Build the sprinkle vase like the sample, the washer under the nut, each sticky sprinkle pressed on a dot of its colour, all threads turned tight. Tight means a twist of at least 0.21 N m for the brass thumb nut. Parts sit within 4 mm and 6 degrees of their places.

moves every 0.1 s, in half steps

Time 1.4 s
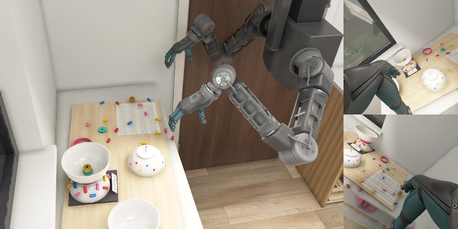C539 R519733629500600500402500480096t515488623i521606624m504606625r487607622e576751685 L523714500500600500598500521096t515512623i521394624m504394625r487393622e615716473

hold
R500494500 L500494500
R500482500e500482500 L500482500e500482500
R500466500e502464501 L500466500e500464500
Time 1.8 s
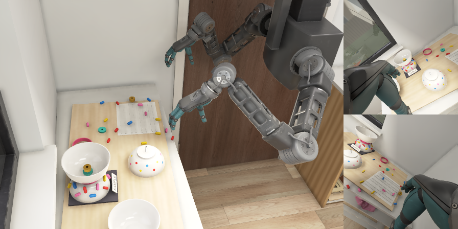C539 R519730629500600500402500480096t515488623i521606624m504606625r487607622e575750685 L523711500500600500598500521096t515512623i521394624m504394625r487393622e615715473

R500454500e498454499 L500452500e500454500
R500450500e493454495 L500450500e494454501
R500450500e493456495 L500450500e494456501
R500458500e500458500 L500458500e499460502
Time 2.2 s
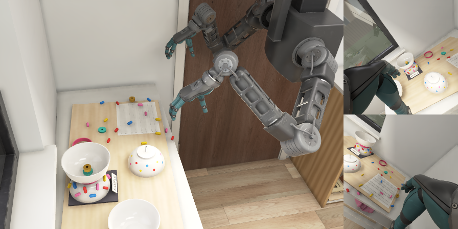C539 R519720629500600500402500480096t515488623i521606624m504606625r487607622e575740685 L523701500500600500598500521096t515512623i521394624m504394625r487393622e614705473

R500462500e502458501 L500462500e500458500
R500466500e505462503 L500468500e503460499
R500480500e511470505 L500478500e506470499
R500494500
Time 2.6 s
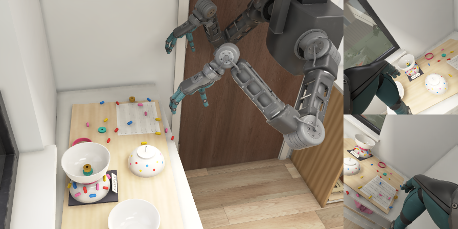C539 R519713629500600500402500480096t515488623i521606624m504606625r487607622e576732685 L523694500500600500598500521096t515512623i521394624m504394625r487393622e615697473

hold
hold
hold
hold
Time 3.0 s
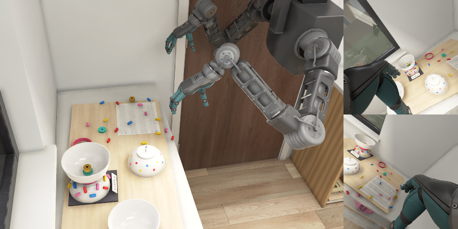C539 R519713629500600500402500480096t515488623i521606624m504606625r487607622e576732685 L523694500500600500598500521096t515512623i521394624m504394625r487393622e615697473

L500500500 B500500503
B502500511
B504500524
B506500536
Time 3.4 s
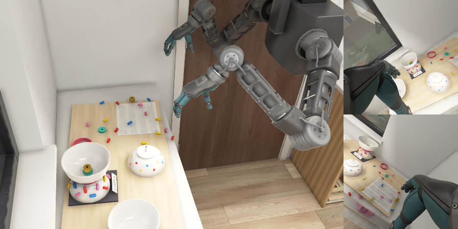C539 R517713623500600500403500475096t515488623i521606624m504606625r487607622e572732683 L527694495500600500597500526096t515512623i521394624m504394625r487393622e619697472

B508500547
B510499557
B511499565
B512499571
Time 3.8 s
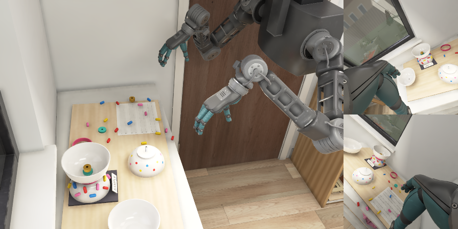C539 R511713600500600500409500458096t515488623i521606624m504606625r487607622e557732670 L545694476500600500591500542096t515512623i521394624m504394625r487393622e638697470

B513497575
B514496577
B513496576
B512496573
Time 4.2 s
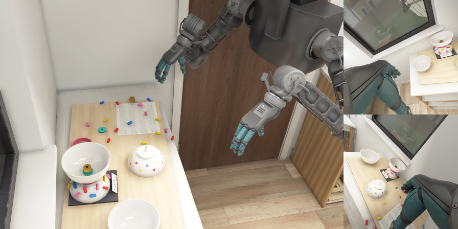C539 R509713574500600500420500441096t515488623i521606624m504606625r487607622e538732649 L567694459500600500580500560096t515512623i521394624m504394625r487393622e663697473

B511496569
B510495562
B508495554
B506496544
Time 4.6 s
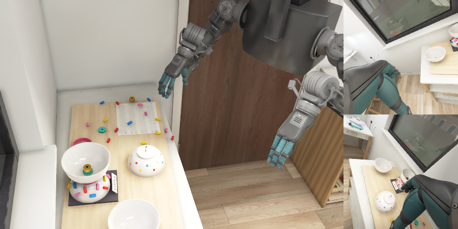C539 R513713548500600500434500425096t515488623i521606624m504606625r487607622e526732630 L594694448500600500566500575096t515512623i521394624m504394625r487393622e682697481

B504497533
B503498520
B501499508
hold
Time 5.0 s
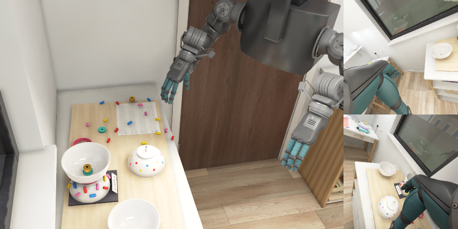C539 R515713542500600500438500422096t515488623i521606624m504606625r487607622e523732622 L601694446500600500562500579096t515512623i521394624m504394625r487393622e689697485

hold
hold
hold
hold
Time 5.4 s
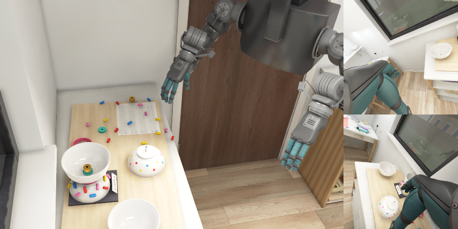C539 R515713543500600500438500422096t515488623i521606624m504606625r487607622e523732623 L601694447500600500562500578096t515512623i521394624m504394625r487393622e689697484

hold
Ri499500500m500493500r500499500
Ri497500500m500467494r500480501
Ri495500500m501445473r501448487
Ri495500500m502450457r502438457
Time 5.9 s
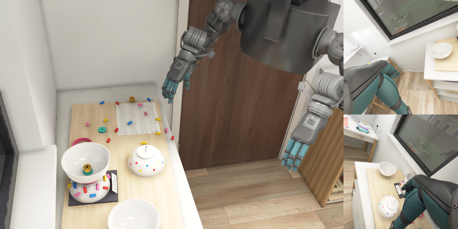C539 R515713543500600500438500422091t515488623i519606624m504583622r487593623e523732623 L601694447500600500562500579096t515512623i521394624m504394625r487393622e689697484

Rm502473461r502460447
hold
Rm500498493r501498487
Rm500500495r501500495
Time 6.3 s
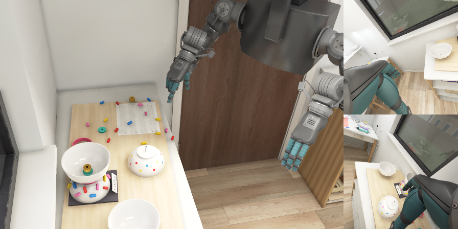C539 R515713543500600500438500422071t515488623i515605624m506543578r490540569e523732623 L601694447500600500562500579096t515512623i521394624m504394625r487393622e689697484

Rr500500497
hold
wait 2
Lr500501500
Li501500500m501500500r500518501
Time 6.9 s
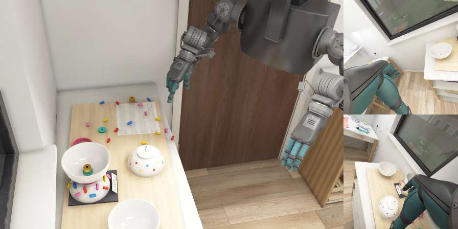C539 R515713543500600500438500422072t515488623i515605624m506544575r490540566e523732623 L601694447500600500562500579096t515512623i521394624m504394625r488394622e689697484

Li502500500r500547490
Li502500500m502500500r502562461
Lr503543450
Lr502517458
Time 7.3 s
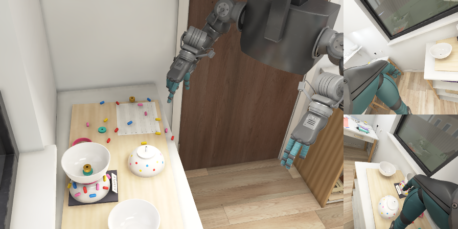C539 R515713543500600500438500422072t515488623i515605624m506544575r490540566e523732623 L601694447500600500562500579096t515512623i523394624m506394625r490459578e689697484

hold
Lr500500493
hold
hold
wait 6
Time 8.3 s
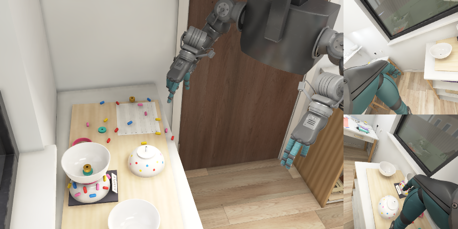C539 R515713543500600500438500422072t515488623i515605624m506544575r490540566e523732623 L601694447500600500562500579096t515512623i523394624m506394625r490460566e689697484

R485514511499490497500t500502501i500496501 L494512508500510500500t500498501i501503501m500502500
R467532523499478494500t500512502i500483499 L489528516500524500500t500488501i501515501m500512500
R444556542500466493500t500512501i500483497 L482546529500536500500t500489501m500512500
R429572553498458492500t500513501i500486491 L477556537500544500500t500487500i500511500m500512500
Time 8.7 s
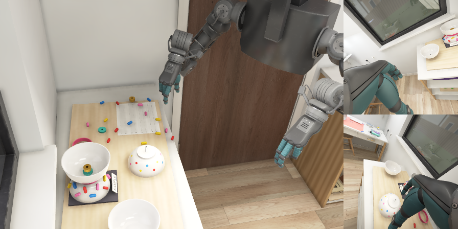C539 R506722549505600500454503411053t515498625i515588622m506544575r490540566e524733634 L598701451500600500577500564079t515501624i524409626m506405625r490460566e691699486

R421580558498456492500i501487484 L474564541500546500500t500488500i500511500m500512500
R420580557498456492500i501489487 L473566542500548500500t500487500i500512500m500512500
R421580555500458490500t500500497i501490493e507492553 L473562540500548500500t500486500i500511500m500512500
R424580554500460490500t500504493i501491499e501490534 L476554535502546501500t500499500i499500500m500504500
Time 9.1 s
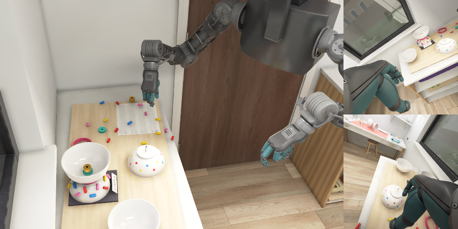C539 R491738560511599502481504402040t515504625i516575608m506544575r490540566e527732652 L592713459500600500593500537053t515487624i524421626m506418625r490460566e693704490

R425582553498460492500t501510485i501495500e490486522 L484538523502534501500t500490499i499505499m500505499r500500499
R425582553498460492500t501511484i501495500e478484511 L492522512500520500500t500497500i500504500m500505500r500500499
R425582553498460492500t500510488i500496500e470480498 Lt500496500r501500500
R426582551498460492500t500509495i500497500e463478484 L500500500500502500500t500492499i500504499m500504499r501500500
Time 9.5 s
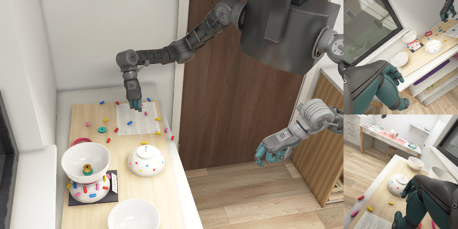C539 R475756572518598505511503401023t516517608i517567608m506544574r490540566e523729654 L590719462500600500598500520042t515482624i524425626m506424625r490460566e693706491

R431584547498460492500t501510499 L500498500t502476495i499512498m500511497r500500498
R436584543498462492500t500502499i500497498 Lt500495499i500503499m500503499r499500500
R442580538499466494500t501506497i502490495m500500497r500500498 Lt499508501i500496501m500497501
R451576532499470494500t500502500i500500501m501500500r501500500
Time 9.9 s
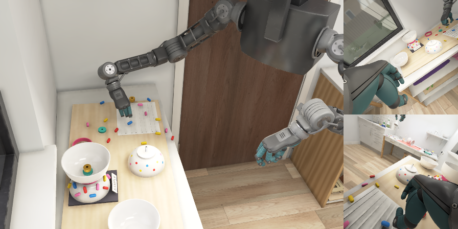C539 R460775583523597509540499409011t517526605i518560605m506543573r490540565e513723646 L590719462500600500598500520033t515476623i523428625m506427624r490460565e692706491

R463572526501474496500t501503501i500503502m500500501 Lr500500501
R472566520501478496500t500502501i499505502r500500501 Lt500503501
R484550513499486497500t500501500
R492532504500494500500
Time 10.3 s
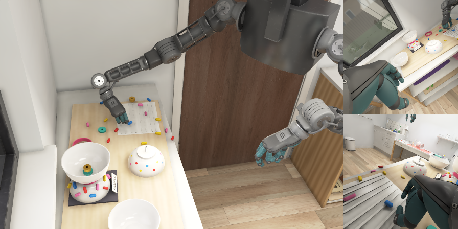C539 R455787587525596512552497415011t517528606i518565608m506543574r490540566e505716633 L590719462500600500598500520040t515481625i523426625m506426625r490460566e692706491

R499518502
hold
hold
hold
R519510511502502501500
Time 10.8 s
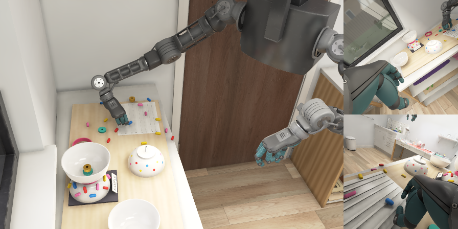C539 R455789587524596512553498415011t517528606i518565608m506543574r490540566e505716631 L590719462500600500598500520040t515481625i523426625m506426625r490460566e692706491

R538518519501502503500
R537522521
R522518510500502500500
R507514500
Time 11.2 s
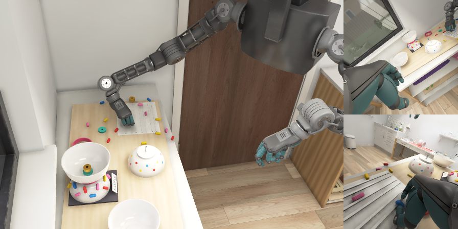C539 R462793590523596512552499414011t517528606i518565608m506543574r490540566e511722640 L590719462500600500598500520040t515481625i523426625m506426625r490460566e692706491

R503514499
R502510501
hold
hold
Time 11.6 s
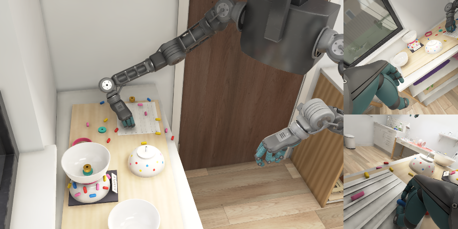C539 R462795590523596512551499414011t517528606i518565607m506543574r490540566e511722639 L590719462500600500598500520040t515481625i523426625m506426625r490460566e692706491

Rt500505500i500495500
hold
hold
Ri500496500
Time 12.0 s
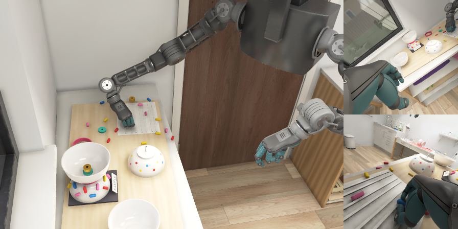C539 R462795590523596512551499414004t517533606i518561608m506543574r490540566e511722639 L590719462500600500598500520040t515481625i523426625m506426625r490460566e692706491

R499498502t500501500
Rt500502500i500497500
R500496500t500503500
R501496498t501501499i501498499m500500499r500500499
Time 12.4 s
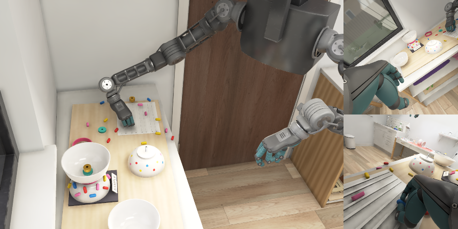C539 R462794590523596512551499414001t517535607i518558608m506543574r490540566e511722640 L590719462500600500598500520040t515481625i523426625m506426625r490460566e692706491

R500494500t501503498i501495498m500500497r500500497
R500494500t501505497i501493497
R500490500m500500497r500500497
R500490500t500507497i501494497m500500497r500500497
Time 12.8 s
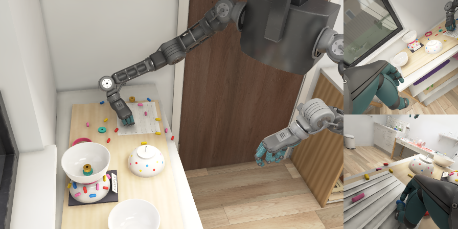C539 R462792590523596512551499414000t518535606i519557608m506543571r490540563e511722640 L590719462500600500598500520040t515481625i523426625m506426625r490460566e692706491

R500492500m500500497
Rt500506497m500500497r500500497
Rt501505498i501495498m500500497
Rt501504498i501496498m500500497r500501497
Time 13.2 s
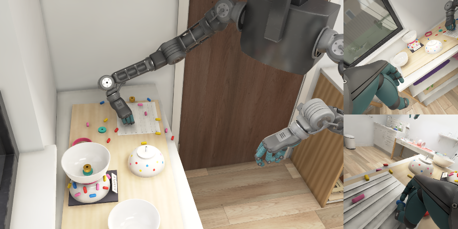C539 R462792590523596512551499414000t517535606i519557608m506544567r490540559e511722641 L590719462500600500598500520040t515481625i523426625m506426625r490460566e692706491

R501498498t500503498m500500497
R505480493501500503500i500497498m500501498r500501499
R512460486500500507500t500502499i500498499m500501500r500501500
R528452470505500518500m500500502r500501501
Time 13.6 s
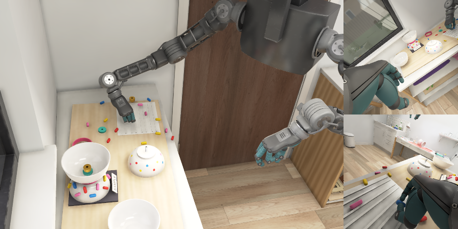C539 R463788588521597512552500414001t517535606i519557608m506544564r490541558e512723644 L590719462500600500598500520040t515481625i523426625m506426625r490460566e692706491

R546454451508502527500r500500502
R565460426510502538500m500500502
R579468406510502546500m500500502r500499502
R587478395510502548500
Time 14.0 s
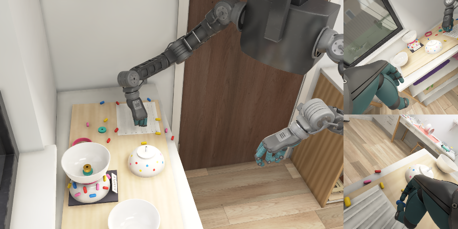C539 R477779571489597521547524415001t517535606i519557608m506544567r490541560e520727652 L590719462500600500598500520040t515481625i523426625m506426625r490460566e692706491

R590486390510502548500m500500502e526528469
R588492390509500547500r500500501e526530448
R584498395509500547500e526528430
R580504397510502548500t500501499e528526417
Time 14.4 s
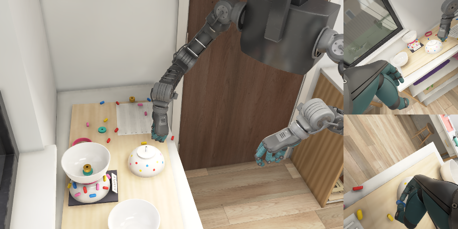C539 R495777548456585529534545417001t518535606i519557608m506544569r490541561e525733641 L590719462500600500598500520040t515481625i523426625m506426625r490460566e692706491

R577508395510502548500e533522403
R575512394511502551500
R570518395511502554500
R556524405513502555500t500502499
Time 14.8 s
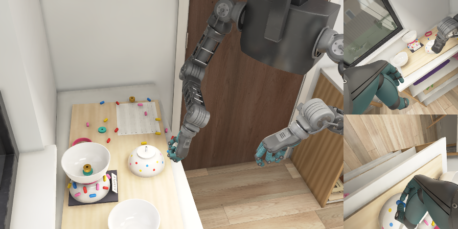C539 R510779525428559536511561422001t517534606i519556608m506544569r490541561e533737618 L590719462500600500598500520040t515481625i523426625m506426625r490460566e692706491

R536528420513502552500
R507524451508500537500
R485520483504498519500
R482512502
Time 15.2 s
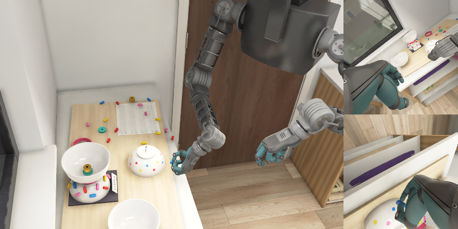C539 R510783517416538539496566425001t517534606i519557608m506544569r490541561e540735602 L590719462500600500598500520040t515481625i523426625m506426625r490460566e692706491

hold
hold
hold
R483506508496494492500
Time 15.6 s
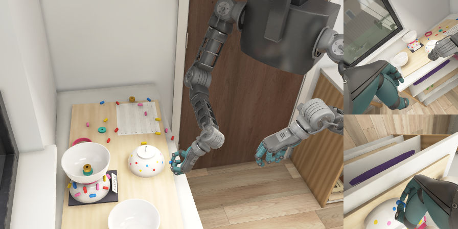C539 R510783517416539538497566425001t517534606i519557608m506544569r490541561e539735603 L590719462500600500598500520040t515481625i523426625m506426625r490460566e692706491

R468512515493488485500
R463514518495490487500
R468512512496494492500
R478510504
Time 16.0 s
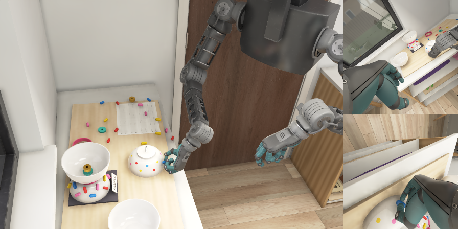C539 R502786520417547531507563423001t517534606i519557608m506544569r490541561e534735610 L590719462500600500598500520040t515481625i523426625m506426625r490460566e692706491

R485508504
R489506505
R493506503
Ri500497499m500500499r500500499
Rt501504499i501496498
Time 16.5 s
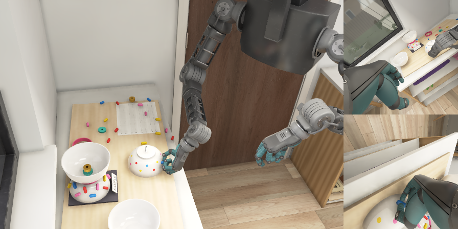C539 R501787520417548530507563422001t517534606i519556608m506544569r490541561e534735611 L590719462500600500598500520040t515481625i523426625m506426625r490460566e693706491

R495504504m500500497r500501498
Rr500501498
Rt500503499
R496504502t500501500i500499500m500500501r500499500
R498504503t500499500i500501500m500500502r500499502
R501502503t500496500i500503500
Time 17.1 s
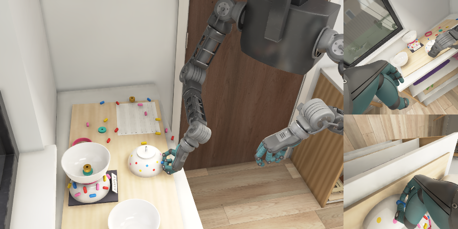C539 R501787520418548531507563422001t517534606i519556608m506544567r490541559e534735611 L590719462500600500598500520040t515481625i523426625m506426625r490460566e692706491

R504500501t500494500i499506500r500500501
R512496496t499489501i498515500m500500503r500500503
R521490495t499491502m500500505r500499504
R525474495498502496500t500494500i499508500m500500505r500499504
